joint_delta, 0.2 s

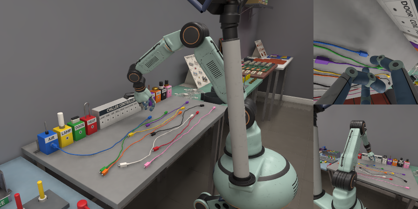R joints -8 19 99 -32 57 114, 479 -39 882, 3 -42 -91, 5 -91 42, 28, tips 0 28 102, 17 9 146, -17 9 146. Torso joints 149. Base. Camera -253 933 1354, 53 -77 -34, -82 -57 1

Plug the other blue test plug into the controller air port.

R501513513490478516499t500500500i500500500m500500500 B500500500
